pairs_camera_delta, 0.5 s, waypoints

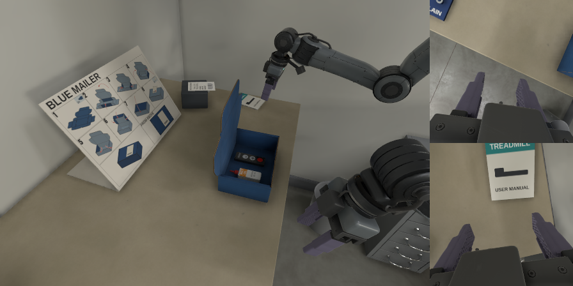R 219 -210 993, -14 71 69, 44 -58 69, 92. L 183 176 474, -41 67 62, 7 -66 75, 51. Base. Camera 582, 2 -75 -66

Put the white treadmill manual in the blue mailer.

R: position x=-53 y=-23 z=+59 rotation rx=-3.3 ry=+8.8 rz=-2.0 grip=+2 | L: position x=+0 y=+0 z=+0 rotation rx=+0.0 ry=+0.0 rz=+0.0 | base forward=+0 left=+0 turn_left=+0.0
